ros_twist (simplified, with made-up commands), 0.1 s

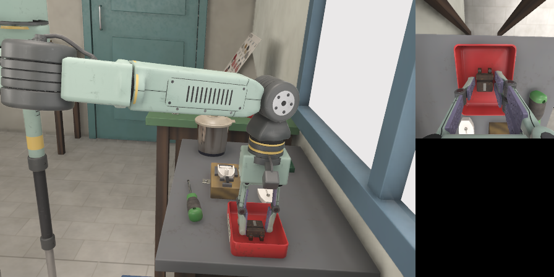R 794 -23 739, 0 0 -100, -94 -34 0, 40. Base. Camera 879 -623 1123, -29 89 -35, 94 33 6

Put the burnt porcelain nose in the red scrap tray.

twist: {linear: {x: 0.000, y: 0.000, z: 0.000}, angular: {x: 0.00, y: 0.00, z: 0.00}}
gripper: {position: 0.048}
cmd_vel: {linear: {x: 0.000, y: 0.000}, angular: {z: 0.00}}
